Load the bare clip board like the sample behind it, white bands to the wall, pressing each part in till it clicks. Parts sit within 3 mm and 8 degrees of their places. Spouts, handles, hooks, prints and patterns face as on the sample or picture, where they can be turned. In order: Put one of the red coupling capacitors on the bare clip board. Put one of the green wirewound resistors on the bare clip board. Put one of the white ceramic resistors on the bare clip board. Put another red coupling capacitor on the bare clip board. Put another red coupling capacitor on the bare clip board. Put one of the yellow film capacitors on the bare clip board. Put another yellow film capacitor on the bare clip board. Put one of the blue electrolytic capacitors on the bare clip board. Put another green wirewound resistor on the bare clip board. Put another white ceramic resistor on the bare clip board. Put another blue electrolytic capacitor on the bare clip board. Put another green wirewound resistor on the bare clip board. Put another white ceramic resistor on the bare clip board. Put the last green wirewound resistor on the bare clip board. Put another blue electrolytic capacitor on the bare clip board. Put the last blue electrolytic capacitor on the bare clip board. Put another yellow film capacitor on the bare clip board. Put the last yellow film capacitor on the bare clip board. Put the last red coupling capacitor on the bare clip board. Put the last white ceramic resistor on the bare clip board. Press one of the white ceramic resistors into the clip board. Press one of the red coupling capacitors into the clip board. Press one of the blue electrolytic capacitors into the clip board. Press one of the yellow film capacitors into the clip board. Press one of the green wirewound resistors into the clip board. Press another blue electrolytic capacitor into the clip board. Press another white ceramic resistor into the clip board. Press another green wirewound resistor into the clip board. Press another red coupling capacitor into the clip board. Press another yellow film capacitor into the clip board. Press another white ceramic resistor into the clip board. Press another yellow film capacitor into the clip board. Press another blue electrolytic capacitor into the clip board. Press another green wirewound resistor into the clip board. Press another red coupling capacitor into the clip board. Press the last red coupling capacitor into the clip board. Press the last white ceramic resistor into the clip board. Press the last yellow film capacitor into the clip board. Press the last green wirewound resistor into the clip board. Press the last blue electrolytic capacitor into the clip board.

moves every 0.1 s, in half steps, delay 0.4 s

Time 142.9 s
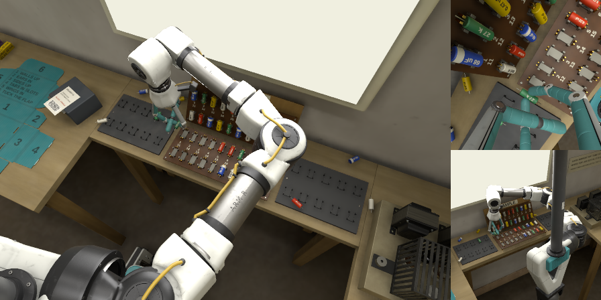C562 R459703383507600507463509408038t500553654i510505699m490505699e524642329

R571528405
R552534431491498495500
R528526459
R511514480497500497500
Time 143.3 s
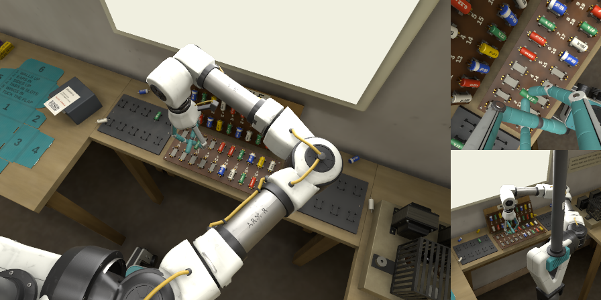C562 R476703364512599502464506407038t500553654i510505699m490505699e539639316

hold
R499500498
hold
hold
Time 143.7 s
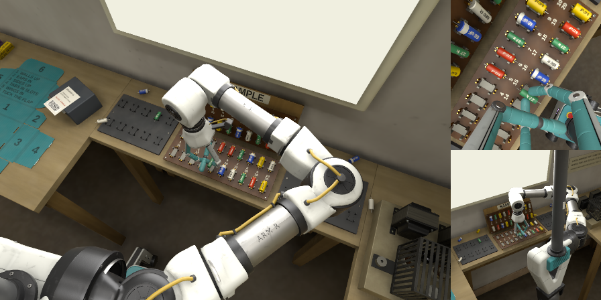C562 R485708353515599498465503406038t500553654i510505699m490505699e547640305

hold
R497504499500498500500
R497510499
R497516499
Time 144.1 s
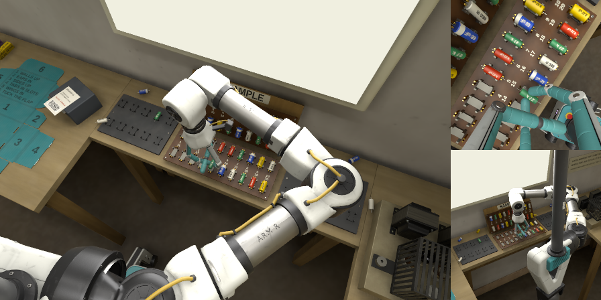C562 R485708352515599497465503406038t500553654i510505699m490505699e547640305

R497518499502498499500
R497516499
R497512499
hold
hold
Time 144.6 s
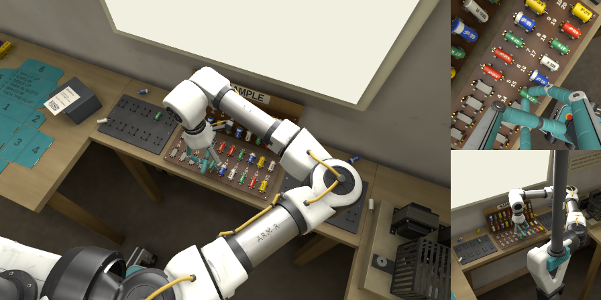C562 R485710353515599497466503406038t500553654i510505699m490505699e547641305

hold
hold
Ri507504500m490506500
Ri510506500m488507499
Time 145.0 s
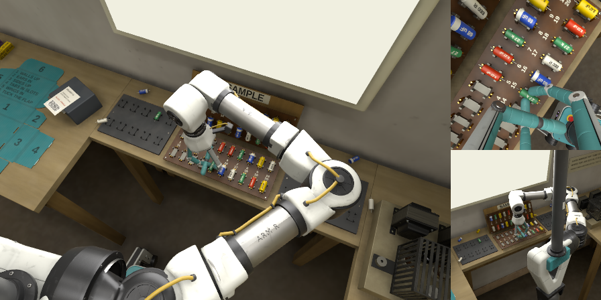C562 R485712353516599498466503406038t500553654i510505699m490505699e547642305

Ri513507500m488506499
Ri503501500m493504501
Ri496497501m494503504
Ri492494502m497501504
